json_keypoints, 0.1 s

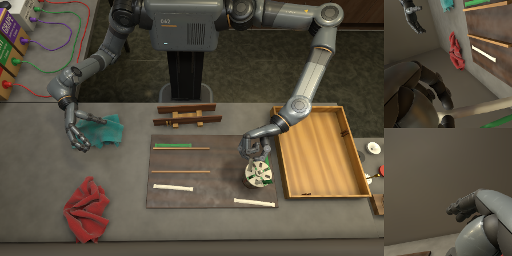R 524 -311 188, 36 81 -47, 92 -23 32, 96, tips 17 -13 122, 29 106 123, 6 107 125, -18 107 121. L 631 228 226, 88 -18 -44, 22 97 4, 1, tips 17 -32 108, 25 -56 109, 6 -45 65, -14 -43 57. Base. Camera 843 26 945, -41 1 -91, -1 100 2
{"right": {"points": [480.7, -407.4, 244.1, 470.4, -297.3, 169.7, 577.3, -323.7, 206.3], "thumb": [16.8, -12.7, 121.9], "index": [29.1, 105.9, 123.5], "middle": [5.6, 107.0, 124.6], "ring": [-18.0, 106.8, 121.1]}, "left": {"points": [525.9, 250.0, 278.6, 633.7, 238.4, 226.1, 628.9, 217.6, 225.2], "thumb": [17.3, -32.3, 107.9], "index": [24.7, -55.5, 109.3], "middle": [5.6, -44.9, 65.3], "ring": [-13.5, -42.7, 57.4]}, "base": [0.0, 0.0, 0.000]}

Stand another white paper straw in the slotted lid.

{"right": {"points": [480.8, -407.6, 244.0, 470.5, -297.5, 169.6, 577.4, -323.9, 206.2]}, "left": {"points": [527.0, 253.3, 258.1, 634.3, 241.4, 204.9, 629.8, 221.9, 203.9], "thumb": [18.2, -37.6, 105.8], "index": [24.7, -51.9, 107.2], "middle": [5.6, -45.0, 65.2], "ring": [-13.3, -42.8, 57.4]}}
